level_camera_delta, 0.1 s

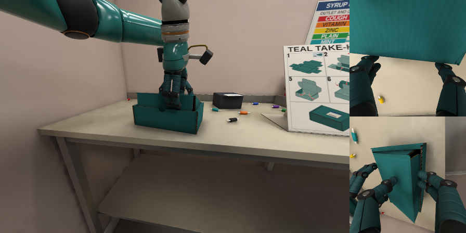R 11 59 351, 6 92 38, -35 37 -86, 41, tips 0 -31 145, 12 28 147, -12 28 146. L 3 95 488, -1 100 -2, -96 -1 27, 119, tips 0 69 146, 12 -68 147, -12 -68 147. Base. Head 22 19. Camera 161, 0 32 95, 100 0 0

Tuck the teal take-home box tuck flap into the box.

R499503498486499505499t500500500i500500500m500499500 L500500500500500500499t500500500i500500500 B500500500 E499500
